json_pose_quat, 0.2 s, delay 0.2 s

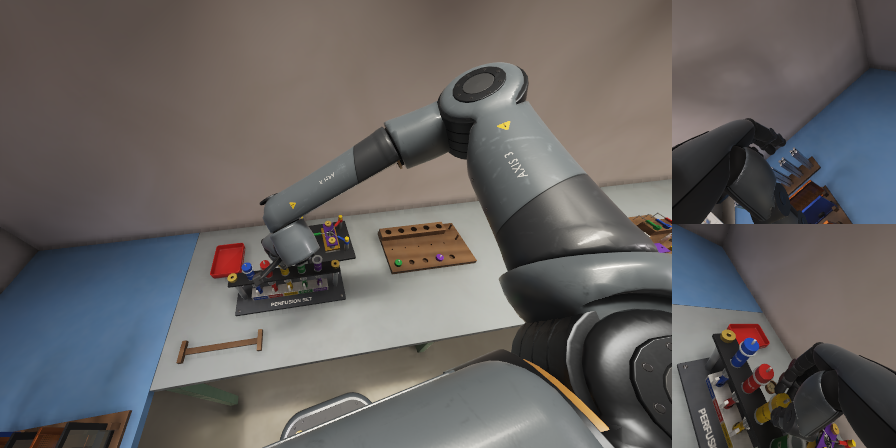R 497 19 191, 6 -3 -100, 93 37 4, 16, tips 15 31 123, 25 62 124, 6 65 124, -14 42 56. L 346 602 356, 0 1 -100, -23 -97 -1, 96, tips 17 13 122, 29 -106 123, 6 -107 125, -18 -107 121. Base. Head -17 48. Camera 125 -24 722, 64 -20 -74, -30 -95 0
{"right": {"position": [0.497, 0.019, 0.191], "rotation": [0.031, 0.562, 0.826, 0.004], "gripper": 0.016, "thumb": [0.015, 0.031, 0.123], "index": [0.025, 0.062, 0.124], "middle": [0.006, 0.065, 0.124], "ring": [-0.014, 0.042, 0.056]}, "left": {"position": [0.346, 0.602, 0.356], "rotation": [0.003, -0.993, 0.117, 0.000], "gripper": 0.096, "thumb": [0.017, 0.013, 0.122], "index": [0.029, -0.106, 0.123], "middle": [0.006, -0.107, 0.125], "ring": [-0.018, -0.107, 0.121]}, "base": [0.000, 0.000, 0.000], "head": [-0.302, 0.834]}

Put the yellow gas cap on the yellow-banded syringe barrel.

{"right": {"position": [0.497, 0.019, 0.179], "gripper": 0.001, "thumb": [0.020, 0.062, 0.110], "index": [0.024, 0.047, 0.118], "middle": [0.006, 0.050, 0.117], "ring": [-0.013, 0.042, 0.057]}, "left": {"position": [0.346, 0.603, 0.356]}}
